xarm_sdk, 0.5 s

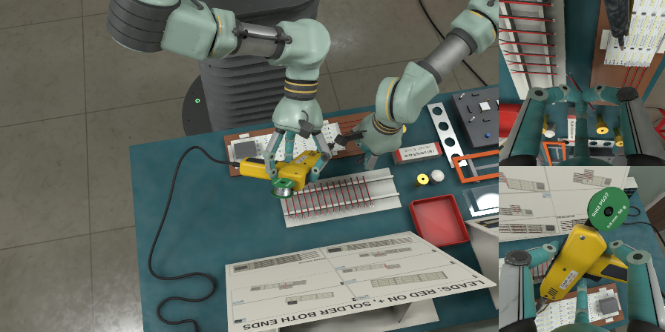R 566 -4 175, 67 -19 -72, -51 -82 -26, 63, tips 0 -42 146, 33 19 146, -34 20 146. L 506 202 40, 0 0 -100, -83 -55 0, 0, tips 0 9 132, 7 -4 132, -6 -4 132. Base. Camera 859 -129 951, -38 5 -92, 18 98 -2
right.set_servo_cartesian([565.7, -4.1, 174.8, -159.8, -40.1, -45.6])
right.set_gripper_position(380)
right.move_thumb(0.0, -41.6, 146.1)
right.move_index(33.3, 18.5, 146.4)
right.move_middle(-34.0, 20.1, 145.9)
left.set_servo_cartesian([505.9, 202.1, 40.2, -179.8, 0.0, -56.6])
left.set_gripper_position(0)
left.move_thumb(0.0, 8.7, 132.1)
left.move_index(6.5, -4.2, 132.1)
left.move_middle(-5.9, -4.2, 132.4)
base.move(0.0, 0.0, 0.0)

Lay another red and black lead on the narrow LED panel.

right.set_servo_cartesian([565.5, -4.2, 175.4, -159.9, -40.2, -45.5])
right.set_gripper_position(291)
right.move_thumb(1.0, -12.5, 137.0)
right.move_index(5.1, -10.4, 129.4)
right.move_middle(-19.0, 9.3, 140.9)
left.set_servo_cartesian([443.8, 198.4, 21.7, -180.1, 0.1, -89.9])
left.move_thumb(0.0, 5.8, 130.5)
left.move_index(3.0, -2.0, 129.4)
left.move_middle(-2.2, -1.3, 128.9)
